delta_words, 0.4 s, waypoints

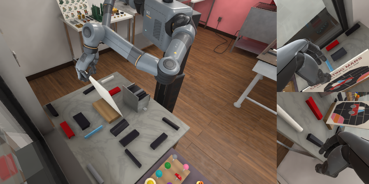R -327 695 1022, -57 82 -7, 45 23 -86, 27, tips 17 25 123, 26 69 125, 6 69 125, -13 40 67. L -218 507 642, 22 95 21, 69 -30 66, 34, tips 17 -21 124, 26 -72 125, 6 -72 124, -13 -40 67. Base. Camera 854, 4 69 72, 100 -6 0

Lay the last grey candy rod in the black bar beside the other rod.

R right 0 open 1t500500500i500500500m500500500r500500500 L left 8 down 73 near 116 tipnear 5 tipleft 1t500501499i500500500m500500500r500500500 B500500500
